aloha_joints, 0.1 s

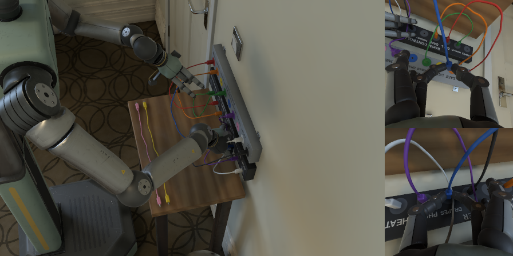R joints 37 27 -63 74 -24 -36 -7, 655 -105 105, 56 21 -80, -12 98 17, 6, tips 0 -13 143, 23 78 145, 0 11 145, -23 77 145. L joints 13 27 -36 117 -25 -79 -6, 548 121 261, 64 0 -77, -20 97 -17, 6, tips 0 13 144, 23 -81 144, 0 -11 146, -23 -78 145. Torso joints 914. Base. Camera 242 -971 1551, 17 55 -82, 97 -24 4
[0.234, 0.478, -0.634, 2.050, -0.433, -1.387, -0.109, 0.05, 0.000, 0.013, 0.144, 0.023, -0.081, 0.144, 0.000, -0.011, 0.146, -0.023, -0.078, 0.145, 0.648, 0.475, -1.099, 1.290, -0.417, -0.634, -0.122, 0.05, 0.000, -0.013, 0.143, 0.023, 0.078, 0.145, 0.000, 0.011, 0.145, -0.023, 0.077, 0.145, 0.914, 0.000, 0.000, 0.000]

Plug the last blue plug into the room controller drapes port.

[0.235, 0.473, -0.629, 2.042, -0.437, -1.384, -0.113, 0.00, 0.000, -0.018, 0.124, 0.023, -0.081, 0.144, 0.000, 0.034, 0.111, -0.023, -0.078, 0.145, 0.659, 0.461, -1.097, 1.261, -0.408, -0.623, -0.129, 0.00, 0.000, 0.017, 0.125, 0.023, 0.078, 0.145, 0.000, -0.033, 0.111, -0.023, 0.077, 0.145, 0.914, 0.000, 0.000, 0.000]
